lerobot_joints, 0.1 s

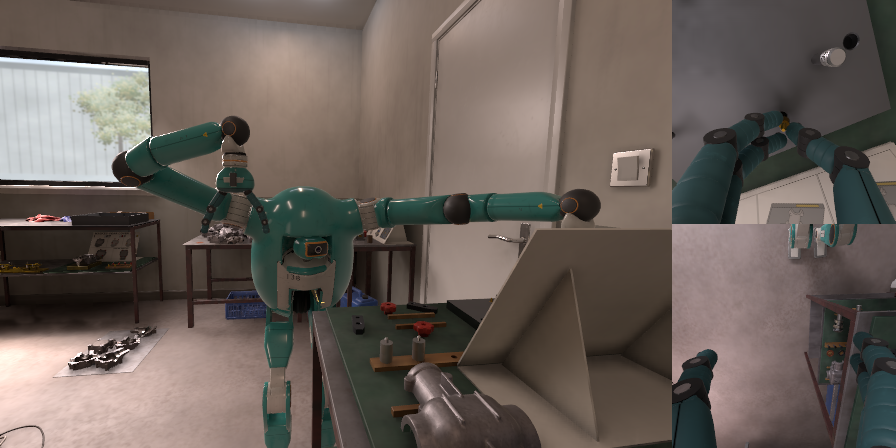R joints 129 81 -63 121 124 -105 -15, 369 -199 1084, 0 0 -100, 0 100 0, 126, tips 0 -75 146, 12 74 147, -12 74 147. L joints 107 67 -77 29 -83 95 45, 615 526 922, -1 -3 -100, 51 86 -3, 0, tips 0 10 146, 12 -9 148, -12 -4 146. Torso joints 396. Base. Camera 1182 -95 1178, -98 18 -10, 18 98 2
{"right_j1.pos": 128.6, "right_j2.pos": 81.5, "right_j3.pos": -63.2, "right_j4.pos": 120.7, "right_j5.pos": 123.7, "right_j6.pos": -104.6, "right_j7.pos": -15.3, "right_grip.pos": 100, "right_thumb_x.pos": 0.0, "right_thumb_y.pos": -74.9, "right_thumb_z.pos": 145.6, "right_index_x.pos": 11.5, "right_index_y.pos": 73.6, "right_index_z.pos": 146.7, "right_middle_x.pos": -11.5, "right_middle_y.pos": 73.6, "right_middle_z.pos": 146.7, "left_j1.pos": 107.2, "left_j2.pos": 67.2, "left_j3.pos": -76.9, "left_j4.pos": 28.9, "left_j5.pos": -82.5, "left_j6.pos": 95.1, "left_j7.pos": 45.2, "left_grip.pos": 0, "left_thumb_x.pos": 0.0, "left_thumb_y.pos": 10.3, "left_thumb_z.pos": 145.9, "left_index_x.pos": 11.5, "left_index_y.pos": -9.2, "left_index_z.pos": 148.0, "left_middle_x.pos": -11.5, "left_middle_y.pos": -3.9, "left_middle_z.pos": 145.9, "t1.pos": 396.4, "forward.pos": 0.0, "left.pos": 0.0, "turn_left.pos": 0.0}

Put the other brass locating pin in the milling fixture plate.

{"right_j1.pos": 128.7, "right_j2.pos": 81.5, "right_j3.pos": -63.1, "right_j4.pos": 120.8, "right_j5.pos": 123.8, "right_j6.pos": -104.6, "right_j7.pos": -15.1, "right_grip.pos": 100, "right_thumb_x.pos": 0.0, "right_thumb_y.pos": -74.9, "right_thumb_z.pos": 145.6, "right_index_x.pos": 11.5, "right_index_y.pos": 73.6, "right_index_z.pos": 146.8, "right_middle_x.pos": -11.5, "right_middle_y.pos": 73.6, "right_middle_z.pos": 146.8, "left_j1.pos": 107.6, "left_j2.pos": 63.2, "left_j3.pos": -77.5, "left_j4.pos": 20.5, "left_j5.pos": -82.7, "left_j6.pos": 97.4, "left_j7.pos": 40.3, "left_grip.pos": 0, "left_thumb_x.pos": 0.0, "left_thumb_y.pos": 6.1, "left_thumb_z.pos": 144.2, "left_index_x.pos": 11.5, "left_index_y.pos": -3.0, "left_index_z.pos": 145.9, "left_middle_x.pos": -11.5, "left_middle_y.pos": -3.8, "left_middle_z.pos": 146.0, "t1.pos": 396.3, "forward.pos": 0.0, "left.pos": 0.1, "turn_left.pos": 0.0}
